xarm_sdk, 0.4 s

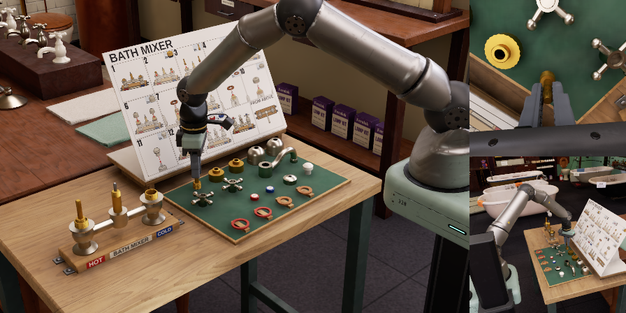R 353 -506 879, 0 0 -100, 70 71 0, 11. Base. Camera 1186 677 1680, -56 -69 -47, -77 64 -1
arm.set_servo_cartesian([353.4, -506.4, 879.1, -179.8, -0.1, 135.2])
arm.set_gripper_position(85)
base.move(0.0, 0.0, 0.0)

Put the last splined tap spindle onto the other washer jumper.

arm.set_servo_cartesian([355.2, -505.4, 889.0, -179.8, 0.0, 135.2])
arm.set_gripper_position(0)
base.move(-0.2, 0.0, 0.0)
